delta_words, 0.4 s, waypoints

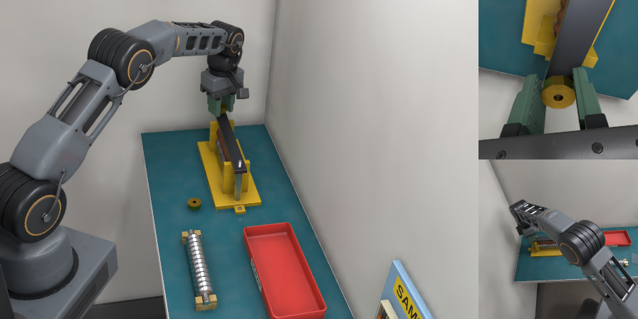R 0 771 1244, 0 100 0, -77 0 -64, 31. Camera 898, 4 60 80, 100 -6 0

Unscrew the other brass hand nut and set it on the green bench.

R left 1 ccw 55 close 10
